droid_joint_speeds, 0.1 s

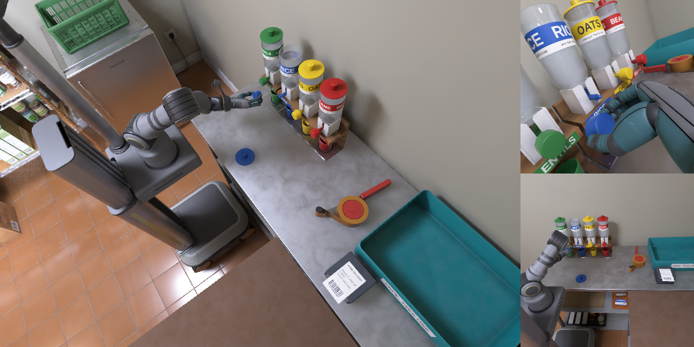R joints 53 48 56 140 22 -84 36, 509 -40 169, 93 18 -33, 22 -97 8, 26, tips 13 19 104, 17 57 105, 4 58 105. Torso joints 587. Base. Camera 131 -777 1082, 18 42 -89, 81 -58 -12

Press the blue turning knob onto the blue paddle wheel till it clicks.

[0.04, 0.48, -0.21, -0.48, -0.31, -0.34, 0.71, 0.86, 0.000, -0.015, 0.010, 0.005, 0.009, 0.005, 0.000, 0.000, 0.000, 0.000, 0.000, 0.000, 0.00]
